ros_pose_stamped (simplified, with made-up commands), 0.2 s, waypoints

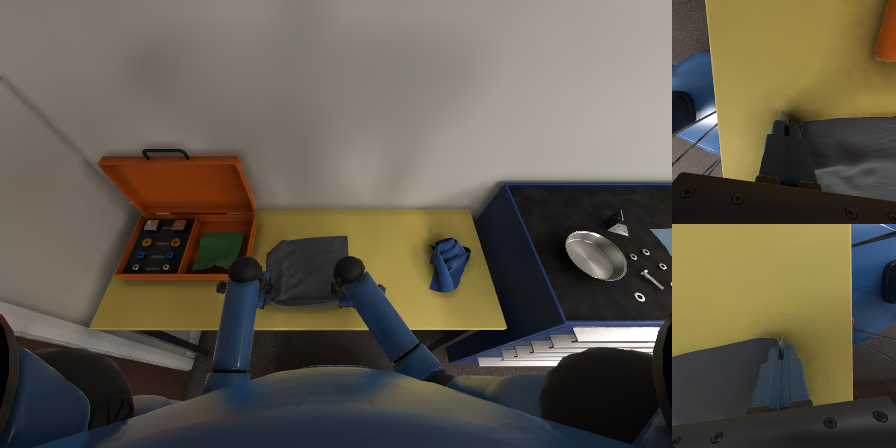R 367 -32 32, 0 0 -100, -100 -1 0, 3. L 366 220 32, 0 0 -100, 99 -11 0, 3. Base. Head 0 57. Camera 99 0 887, 54 0 -84, 0 -100 0
right_pose: {position: {x: 0.3669, y: -0.0325, z: 0.0315}, orientation: {x: 0.709, y: -0.705, z: 0.000, w: 0.001}}
right_gripper: {position: 0.0029}
left_pose: {position: {x: 0.3659, y: 0.2198, z: 0.0322}, orientation: {x: -0.744, y: -0.669, z: 0.001, w: 0.001}}
left_gripper: {position: 0.0028}
base: {forward: 0.0000, left: 0.0000, turn_left: 0.000}
head: {pan: 0.000, tilt: 1.001}

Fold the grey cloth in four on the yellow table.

right_pose: {position: {x: 0.3708, y: -0.0324, z: 0.0264}, orientation: {x: 0.709, y: -0.705, z: 0.000, w: 0.001}}
right_gripper: {position: 0.0059}
left_pose: {position: {x: 0.3696, y: 0.2208, z: 0.0263}, orientation: {x: -0.744, y: -0.669, z: 0.001, w: 0.001}}
left_gripper: {position: 0.0052}
base: {forward: 0.0001, left: 0.0000, turn_left: 0.000}
